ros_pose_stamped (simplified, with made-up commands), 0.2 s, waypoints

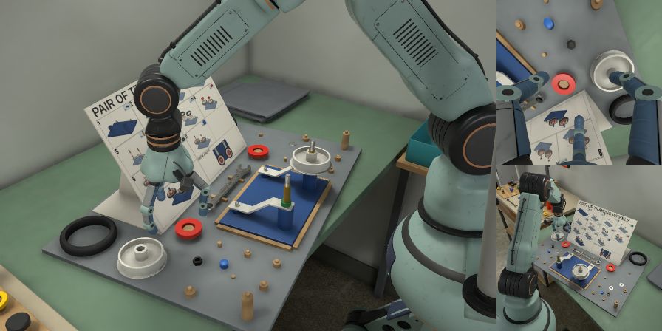R 458 218 103, 0 -1 -100, 90 43 -1, 101, tips 0 -59 147, 51 29 147, -51 29 147. Base. Camera 35 789 644, 35 -77 -53, -91 -42 0
pose: {position: {x: 0.4583, y: 0.2178, z: 0.1035}, orientation: {x: 0.534, y: 0.846, z: -0.004, w: 0.001}}
gripper: {position: 0.1015}
thumb: {thumb_x: 0.0000, thumb_y: -0.0589, thumb_z: 0.1468}
index: {index_x: 0.0507, index_y: 0.0293, index_z: 0.1467}
middle: {middle_x: -0.0510, middle_y: 0.0291, middle_z: 0.1467}
base: {forward: 0.0000, left: 0.0000, turn_left: 0.000}

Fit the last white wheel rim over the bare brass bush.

pose: {position: {x: 0.4852, y: 0.2591, z: 0.0920}, orientation: {x: 0.525, y: 0.851, z: 0.002, w: 0.000}}
gripper: {position: 0.1021}
thumb: {thumb_x: 0.0000, thumb_y: -0.0588, thumb_z: 0.1467}
index: {index_x: 0.0510, index_y: 0.0294, index_z: 0.1467}
middle: {middle_x: -0.0514, middle_y: 0.0292, middle_z: 0.1467}
base: {forward: -0.0001, left: 0.0002, turn_left: 0.000}
